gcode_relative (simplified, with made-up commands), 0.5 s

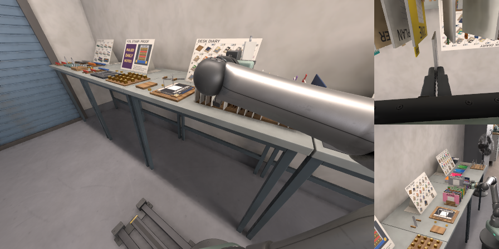R 448 -110 187, 72 -69 -1, 69 72 0, 3. Base. Head -9 34. Camera 20 137 256, 82 -12 -56, -15 -99 0

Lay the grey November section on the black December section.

G91 G1 X34.7 Y36.6 Z55.7 A7.0 B-6.4 C-0.4 S0.1
